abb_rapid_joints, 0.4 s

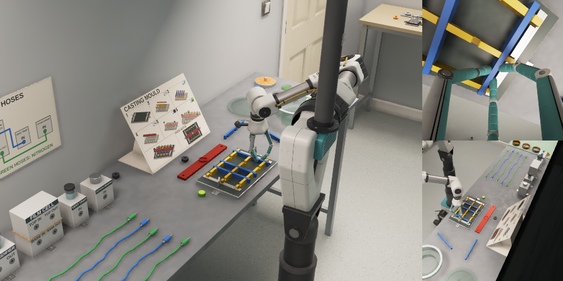R joints 34 89 -63 124 68 -71 136, 372 -498 36, 0 -10 -100, -11 -99 10, 15, tips 0 -8 200, 14 9 200, -14 9 201. Torso joints 500. Base. Camera -418 1357 1298, 41 -76 -51, -88 -48 0
MoveAbsJ [34.5,89.1,-62.6,123.7,67.6,-70.9,135.8], vmax, fine, tool0;
g_MoveTo 14.8;
Set_thumb [0.0,-8.3,200.3];
Set_index [13.8,9.2,200.0];
Set_middle [-13.7,9.2,200.6];
Set_torso [500.2];
Set_base [0.0,0.0,0.0];

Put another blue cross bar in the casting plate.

MoveAbsJ [34.5,89.2,-62.5,123.2,68.4,-70.6,135.0], vmax, fine, tool0;
Set_thumb [0.0,-8.8,200.4];
Set_index [13.8,8.6,200.4];
Set_middle [-14.1,9.6,201.0];
Set_base [0.0,0.1,0.0];
